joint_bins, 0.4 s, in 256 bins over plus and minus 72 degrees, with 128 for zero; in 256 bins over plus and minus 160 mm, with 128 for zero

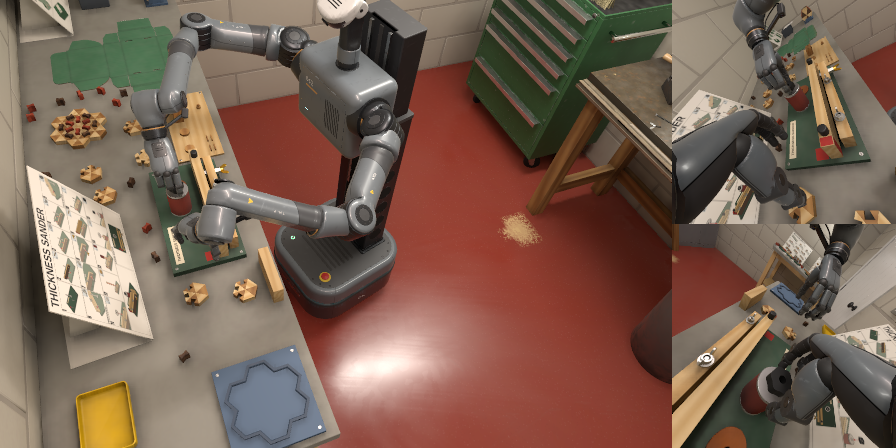R joints 85 57 -70 97 109 -56 -19, 605 -30 125, 1 2 -100, 29 96 3, 33, tips 17 13 124, 27 80 125, 6 44 75, -13 40 66. L joints 62 52 -27 78 99 -94 -45, 639 214 155, 0 -1 -100, -17 99 -1, 76, tips 16 0 124, 28 -92 125, 6 -93 125, -17 -93 121. Torso joints 547. Base. Camera 879 949 1230, -41 -45 -80, -80 59 8

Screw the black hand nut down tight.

128 128 128 128 128 128 128 46 128 136 128 128 127 127 128 128 128 128 128 128 128 128 128 128 128 128 128 202 128 128 128 128 128 128 128 128 128 128 128 128 128 128 128 128
